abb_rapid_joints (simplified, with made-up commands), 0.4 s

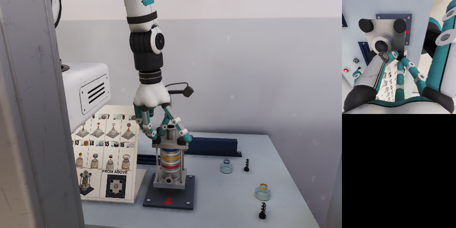R joints 30 24 143 -8 9 -147, 342 -166 224, 5 -5 -100, -58 81 -7, 14, tips 0 -16 150, 113 -37 129, 8 11 149, -5 15 149, -109 -35 133. Torso joints 936. Base. Camera -326 -286 520, 94 11 -34, 11 -99 -1
MoveAbsJ [29.6,23.9,142.8,-8.2,9.4,-147.0], v10, fine, tool0;
g_MoveTo 14.1;
Set_thumb [0.0,-15.8,150.0];
Set_index [112.9,-36.5,129.1];
Set_middle [7.7,11.5,149.2];
Set_ring [-5.3,14.6,148.9];
Set_little [-109.3,-35.1,132.6];
Set_torso [935.8];
Set_base [0.0,0.0,0.0];

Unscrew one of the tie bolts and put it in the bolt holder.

MoveAbsJ [29.7,24.0,142.8,-7.5,9.3,-101.8], v10, fine, tool0;
g_MoveTo 5.5;
Set_thumb [0.0,-10.8,147.0];
Set_index [112.9,-36.3,129.2];
Set_middle [6.1,8.4,147.0];
Set_ring [-6.3,9.0,147.0];
Set_little [-112.9,-36.3,128.8];
Set_base [-0.1,0.1,0.0];
